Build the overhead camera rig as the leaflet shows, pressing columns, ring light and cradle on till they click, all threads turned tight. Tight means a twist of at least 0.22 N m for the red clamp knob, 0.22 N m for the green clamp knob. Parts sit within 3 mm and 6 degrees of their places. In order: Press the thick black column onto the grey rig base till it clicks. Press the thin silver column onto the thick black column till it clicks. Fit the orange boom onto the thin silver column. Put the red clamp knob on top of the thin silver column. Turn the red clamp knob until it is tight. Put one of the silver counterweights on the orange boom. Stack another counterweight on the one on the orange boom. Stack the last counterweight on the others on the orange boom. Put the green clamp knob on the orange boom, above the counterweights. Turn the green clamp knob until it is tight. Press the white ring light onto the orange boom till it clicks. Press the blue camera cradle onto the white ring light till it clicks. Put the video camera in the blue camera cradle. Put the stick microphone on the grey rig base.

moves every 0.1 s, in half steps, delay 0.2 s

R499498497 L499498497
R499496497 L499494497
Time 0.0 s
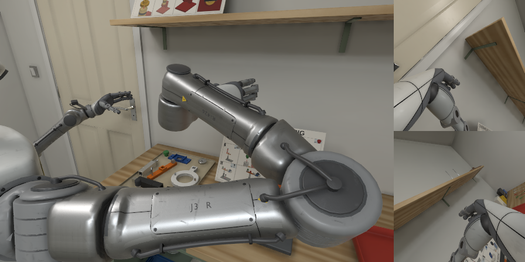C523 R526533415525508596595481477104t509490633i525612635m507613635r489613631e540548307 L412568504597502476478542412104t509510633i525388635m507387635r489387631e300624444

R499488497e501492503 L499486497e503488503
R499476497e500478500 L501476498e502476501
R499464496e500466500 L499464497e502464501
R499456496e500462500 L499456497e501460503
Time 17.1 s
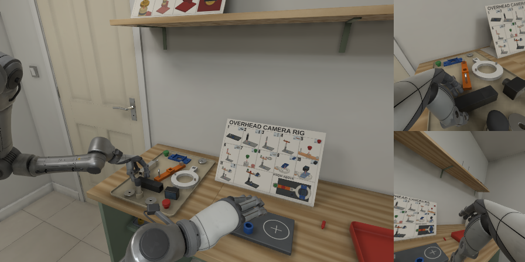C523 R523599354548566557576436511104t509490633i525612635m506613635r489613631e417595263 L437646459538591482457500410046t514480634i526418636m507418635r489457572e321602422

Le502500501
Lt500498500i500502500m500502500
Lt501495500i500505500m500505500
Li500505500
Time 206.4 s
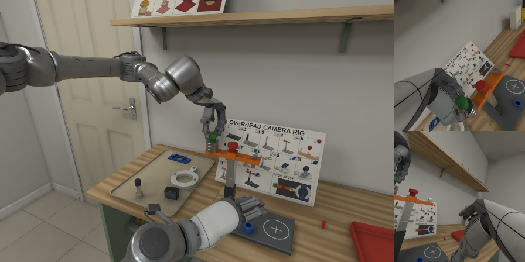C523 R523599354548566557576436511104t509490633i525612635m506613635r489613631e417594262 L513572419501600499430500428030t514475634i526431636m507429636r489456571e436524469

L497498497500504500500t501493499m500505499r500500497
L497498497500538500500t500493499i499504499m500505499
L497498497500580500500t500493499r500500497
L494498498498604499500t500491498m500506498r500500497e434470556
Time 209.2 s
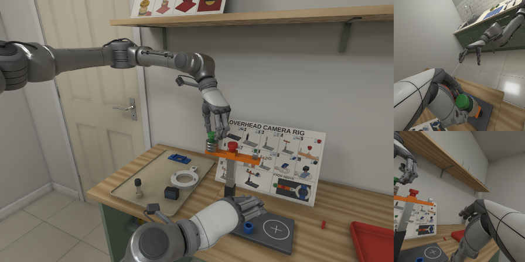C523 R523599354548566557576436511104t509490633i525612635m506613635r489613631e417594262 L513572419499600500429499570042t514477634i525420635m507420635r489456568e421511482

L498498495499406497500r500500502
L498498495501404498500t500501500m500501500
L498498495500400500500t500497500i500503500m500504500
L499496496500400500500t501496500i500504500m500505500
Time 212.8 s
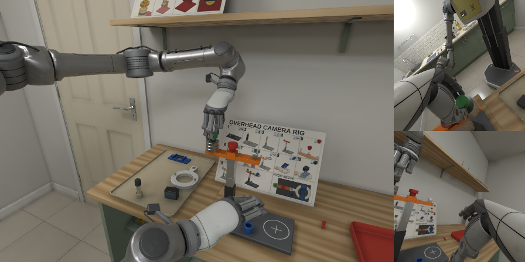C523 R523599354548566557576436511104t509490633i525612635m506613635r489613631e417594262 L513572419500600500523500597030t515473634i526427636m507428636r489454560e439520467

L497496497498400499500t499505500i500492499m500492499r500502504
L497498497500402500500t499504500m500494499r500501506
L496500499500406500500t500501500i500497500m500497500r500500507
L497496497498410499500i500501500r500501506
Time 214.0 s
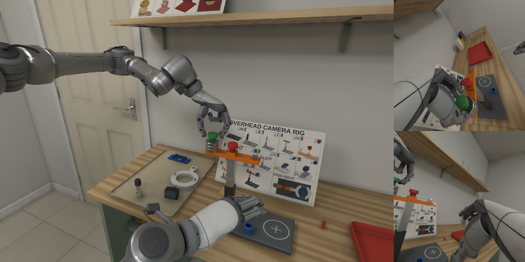C523 R523599354548566557576436511104t509490633i525612635m506613635r489613631e417594262 L513572419500600498403499477037t514476634i526423635m507424636r489457571e427522478

L497496497504438501500t500497500i500504500m500505500
L497496497504474499500t500502500i500504500m500505500
Li500504500m499500500
Li500504500
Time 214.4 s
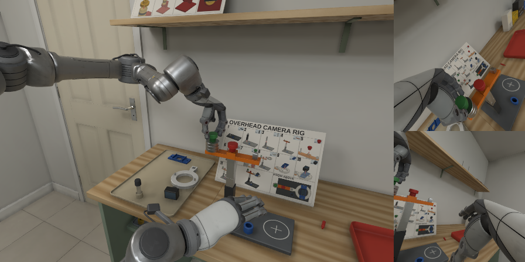C523 R523599354548566557576436511104t509490633i525612635m506613635r489613631e417594262 L513572419500600499429500430030t514474634i526429635m507429636r489457571e436527470

L497498497500506500500i500504500m500499499
L497498497500538500500t500496500i500501500m500503499e477482524
L497498497500576500500t501491499i499503499m500506499r500499498
L494498500500596500500t501488498i499504498m500507498r500500497
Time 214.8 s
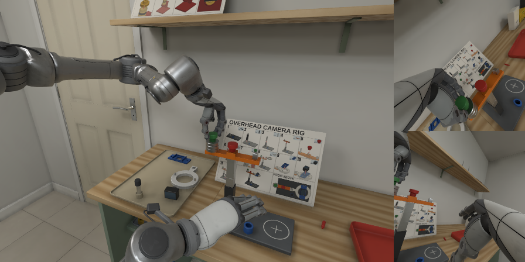C523 R523599354548566557576436511104t509490633i525612635m506613635r489613631e417594262 L513572419500600499422500438030t514476634i526431636m507428635r489457571e434525471

L494496500498602499500t501489498i499505498r500500497
L496498499498604499500t500490498m500506498r500500497
L499496497499602497500t500492498i499507498r500500497
L496496499499598497500t500492498r500500497
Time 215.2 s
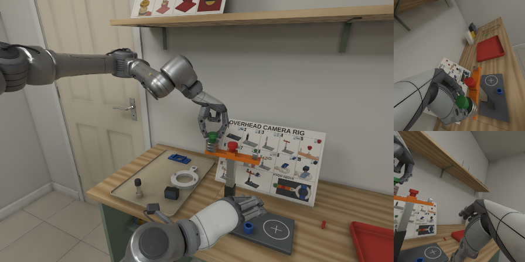C523 R523599354548566557576436511104t509490633i525612635m506613635r489613631e417594262 L513572419499600500400499496027t515472634i526430635m507430635r489457568e422519481

L498496499498596499500t500491498r500499497
L498496499498594499500t500491498r500499497
L497496497498594499500t500492498r500499497
L494496494498572499500t499493498m500502499r500499497
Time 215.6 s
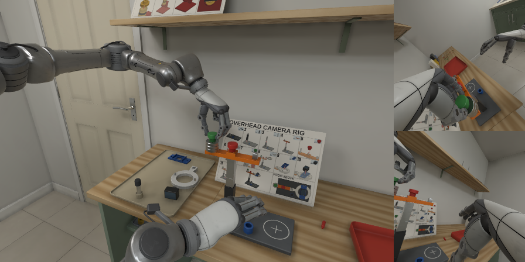C523 R523599354548566557576436511104t509490633i525612635m506613635r489613631e417594262 L514572419500600501428499570025t515472634i526429635m506433635r489456564e421514482

L492496493497538501500t499493499
Lt499492499r500499498
L492496497t499492499r500499499
L492496497500500500500t499492498
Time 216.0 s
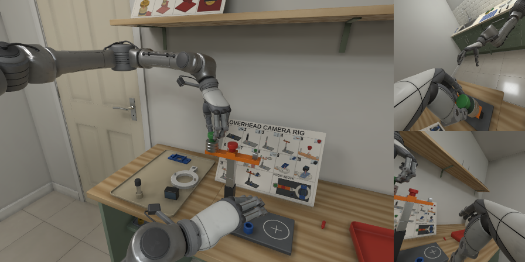C523 R523599354548566557576436511104t509490633i525612635m506613635r489613631e417594262 L514572419500600499455501589025t515472634i525429635m506433634r489455561e425516479

Lt499492498r500499500
Lt499492498
L493496495500504500500t499485496i499512497m500505498r500500501
L493496495500512500500t500476492i498516495m500510496
L493496495500526500500t500475492i498517495
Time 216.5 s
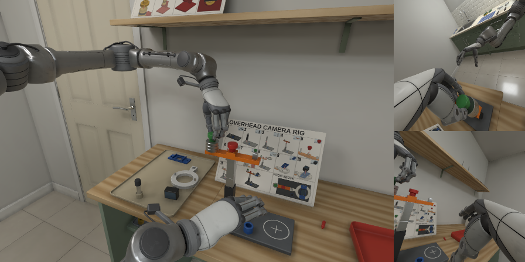C523 R523599354548566557576436511104t509490633i525612635m506613635r489613631e417594262 L514572419501600499457501590025t515472634i526429635m506433634r489454561e425516479

L493496495500546500500t501474491i498518494m500511496e537510473
L493496495502560501500t500475492r500500499
L492496497502566501500t500475492
L492496497502570501500t500474492
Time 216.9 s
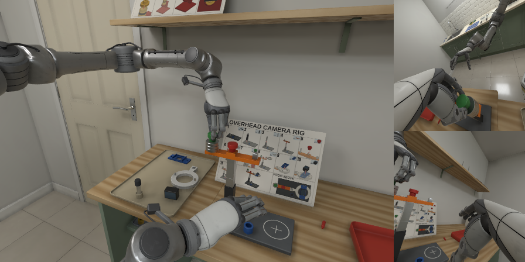C523 R523599354548566557576436511104t509490633i525612635m506613635r489613631e417594262 L514572419501600499484501599024t515471633i526429635m506434634r489454561e430518475

L494496498502570501500t500474491
L494498500502568501500t500474491
L492498499502562501500t500474491m501509496
L491496501501546503500t499475492i497519494m501507497
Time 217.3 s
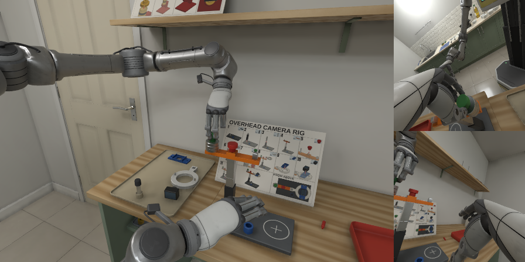C523 R524599354548566557576436510104t509490633i525612635m506613635r489613631e417594262 L514572418501600498538501592022t515470633i526429635m505436634r489454560e441521465

Lt499475492
L488496504504508501500t499476492i497520494m500504498
Lt499475492
Lt499475492
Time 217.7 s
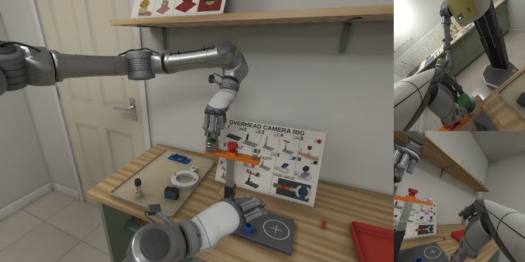C523 R523599354548566557576436511104t509490633i525612635m506613635r489613631e417594262 L514572418501600498552501586021t515470633i525429636m506438634r489454560e445521460

L490496505502500501500t499487497i499510497m500502499
L490496505502498501500t500499500i501500500m501500500
L489496507502496501500t500501500i500499500m500499500
hold
Lt500500499i500499499m500499499
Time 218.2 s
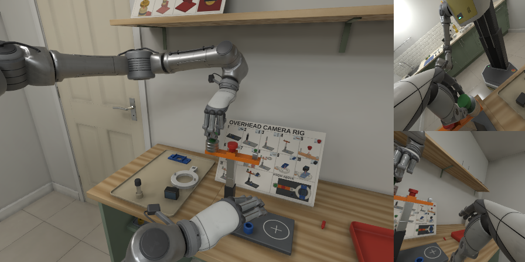C523 R523599354548566557576436511104t509490633i525612635m506613635r489613631e417594262 L514572418500600499550501587025t515472634i526427636m506436635r489454560e445521460

L492498504
Lt499503500i500495500m501496500r500500501e507492492
Lt499508500i500492500m501486500r500502505
Lt498511500i500492500m502481500r500501506
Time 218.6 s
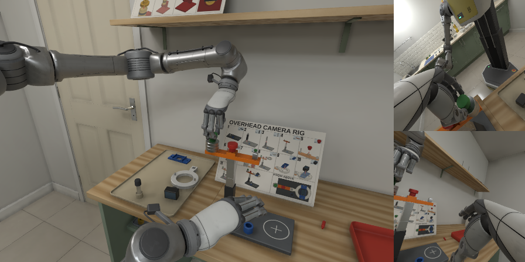C523 R523599354548566557576436511104t509490633i525612635m506613635r489613631e417594262 L514572418500600499550501586028t515474633i526426635m505433634r489454560e445521460

Lt499506500m502483500r500501506
Lt500501501i500499500m501495501r500501506
Lm500502501
Lr500501503
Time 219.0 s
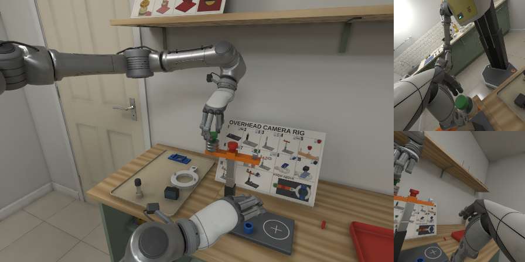C523 R523599354548566557576436511104t509490633i525612635m506613635r489613631e417594262 L513572419500600499550501587049t513482634i526418635m508415635r489456569e445520460

L497496497t500499500r500500502
L497496497
hold
hold
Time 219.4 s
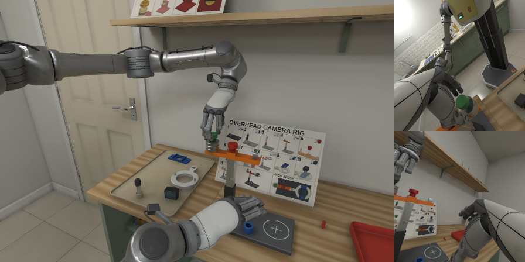C523 R523599354548566557576436511104t509490633i525612635m506613635r489613631e417594262 L513572419500600499550501587046t513480634i526419635m507418635r489456571e445520460

L499498497500462500500t500498500i500502500m500502500
L499498497500422500500t500493499i500503500m499503499r500500499
L494496500500408500500t500499500i500501500m500501500r500501500
L494496500498412499500
L494496498498444499500t500502500
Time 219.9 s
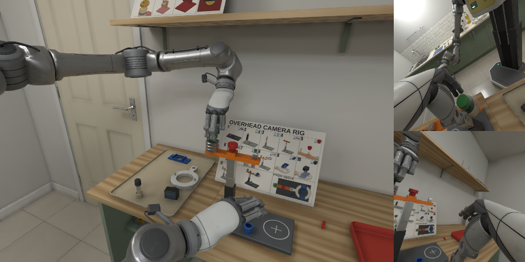C523 R523599354548566557576436511104t509490633i525612635m506613635r489613631e417594262 L514572419500600500508500600040t514476634i526421635m507420635r489456571e436520470

L498496495498480499500
L499500496
hold
L496498499
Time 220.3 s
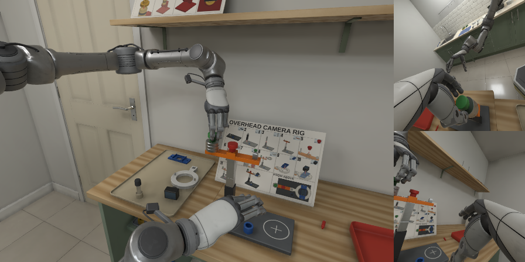C523 R523599354548566557576436511104t509490633i525612635m506613635r489613631e417594262 L513572418500600499483501599043t514478634i526420635m507420635r489457571e431519475

hold
L494496500
L494496500
L496496501
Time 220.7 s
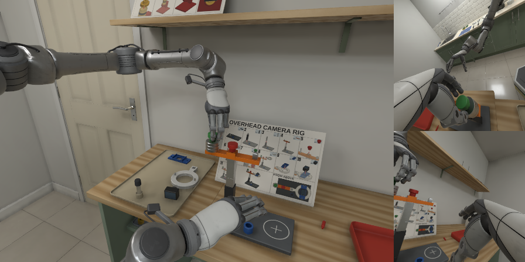C523 R523599354548566557576436511104t509490633i525612635m506613635r489613631e417594262 L513572419500600499483501599043t514478634i526420635m507420635r489457571e430519475

hold
hold
hold
Lt500497500i500503500m500504500
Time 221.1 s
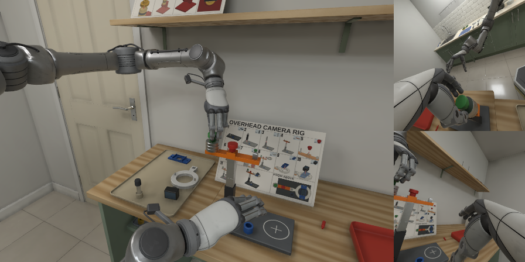C523 R523599354548566557576436511104t509490633i525612635m506613635r489613631e417594262 L513571419500600499483501599042t514478634i526420635m507420635r489457571e430518475

Lt501496500i500505500m500505500
Lt501496500m500505500
Lt501496500i500505500m500505500
Li500505500m500505500
Lt500497500i500505500m500505500
